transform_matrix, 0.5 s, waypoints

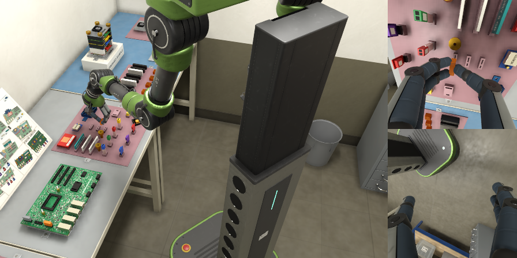R 293 -378 799, -26 18 -95, 83 -46 -31, 126, tips 0 -75 146, 12 74 147, -12 74 147. L 572 299 932, -8 -9 -99, 74 67 -12, 2, tips 0 10 144, 12 -10 146, -12 -10 146. Base. Camera -585 657 2000, 58 -43 -70, -58 -81 2
right matrix: 0.497 0.829 -0.256 0.293 0.867 -0.463 0.183 -0.378 0.033 -0.314 -0.949 0.799; gripper: 0.126; thumb: 0.000 -0.075 0.146; index: 0.012 0.074 0.147; middle: -0.012 0.074 0.147
left matrix: -0.673 0.735 -0.080 0.572 0.739 0.667 -0.094 0.299 -0.016 -0.123 -0.992 0.932; gripper: 0.002; thumb: 0.000 0.010 0.144; index: 0.012 -0.010 0.146; middle: -0.012 -0.010 0.146
base: 0.000 0.000 0.000

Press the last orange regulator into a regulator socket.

right matrix: 0.497 0.829 -0.256 0.293 0.867 -0.464 0.182 -0.378 0.032 -0.313 -0.949 0.799
left matrix: -0.962 0.272 -0.026 0.455 0.273 0.953 -0.134 0.441 -0.011 -0.136 -0.991 0.972; gripper: 0.000; thumb: 0.000 -0.017 0.128; index: 0.012 0.013 0.134; middle: -0.012 0.011 0.135
